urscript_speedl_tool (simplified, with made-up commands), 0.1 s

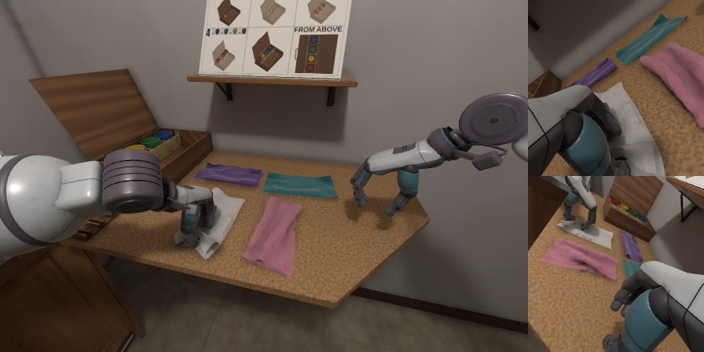R 269 319 394, 0 100 0, -80 0 60, 40, tips 21 28 153, 30 88 155, 6 88 154. L -164 405 392, -2 100 1, -25 1 -97, 44, tips 21 -23 154, 30 -87 155, 6 -86 155. Base. Head 10 32. Camera 1327, 0 52 85, 100 0 0

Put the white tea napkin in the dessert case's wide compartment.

right: speedl(in_tool([0.000, 0.000, 0.000, 0.00, 0.00, 0.00]), a=5)
right: rq_move(170)
right: set_thumb([0.000, 0.000, 0.000])
right: set_index([0.000, 0.000, 0.000])
right: set_middle([0.000, 0.000, 0.000])
left: speedl(in_tool([0.002, -0.012, -0.001, 0.00, 0.00, 0.00]), a=5)
left: rq_move(187)
left: set_thumb([-0.002, -0.026, 0.002])
left: set_index([-0.001, 0.012, 0.001])
left: set_middle([0.000, 0.030, 0.002])
set_base([0.000, 0.000, 0.00])
set_head([0.00, 0.00])
